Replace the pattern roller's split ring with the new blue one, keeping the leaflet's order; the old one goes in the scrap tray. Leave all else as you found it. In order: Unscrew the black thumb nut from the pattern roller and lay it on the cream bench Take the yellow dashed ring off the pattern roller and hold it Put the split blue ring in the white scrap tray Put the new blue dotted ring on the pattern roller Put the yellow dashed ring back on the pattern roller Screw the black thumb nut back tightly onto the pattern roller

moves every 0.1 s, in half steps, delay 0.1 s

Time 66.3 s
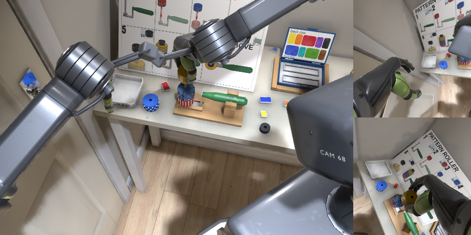C557 R504650384500600500460500592040t515518624i524572625m506573625r490542557l478541552e584578382 L459633354500600501542501409062t515492625i524415625m506415625r490460566l479461560e429601268

R555482507500450500500t501515498l500501499e601506515 L534510520500508500500
R569490509500442500500t500514498e622518513 L555520535500514500500
R581494509499436499500i499493499 L570526546500520500500
R584494509499434499500t500512498i500494499m500493498 L578528552500524500500
R582492508499432499500t501511498i500495499m500494498 L582530553500524500500
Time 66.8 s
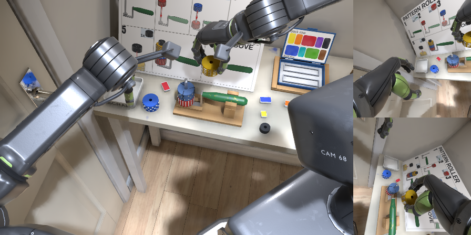C557 R522647386500600500419500558040t515517624i524572626m506573626r489543556l478542551e617585385 L473639363500600500528500404062t515492625i524415625m506415625r490460566l479461560e431602281

R575494506499436499500t501510499i500496499m500495499 L587532554500524500500
R562494505500448500500t501509499 L585530553500524500500
R541496504500466500500t501511499i499496499 L580530550500524500500
R517498500499484499500t501513498m500494498 L573528549501522499500
Ri499495499 L561526540501518499500
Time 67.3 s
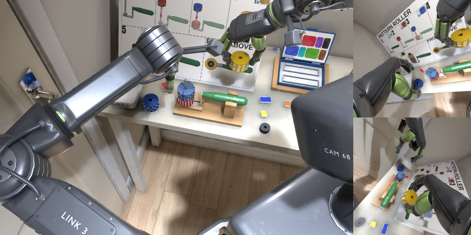C557 R536646388499600500403499523041t515517625i524573625m506574626r489543556l478542551e635595382 L494647377500600499508499400062t515491625i524415625m506415625r490460566l479461560e439605298

R497496497501500499500m500493498 L545524528503514500500
Rt501513498 L531528517503512500500
Ri499494499 L516536507
L504532501500502500500
L501518499
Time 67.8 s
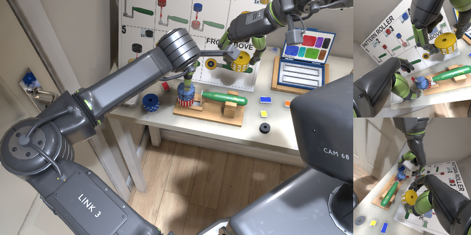C557 R536646387500600500402500522040t515517624i524573625m506574625r489543556l478542551e635595382 L503656384500600500498500400062t515491625i524415625m506415625r490460566l479461560e445609307

hold
L500500497
hold
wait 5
R499498496 L499496496
R497498494 L499494496
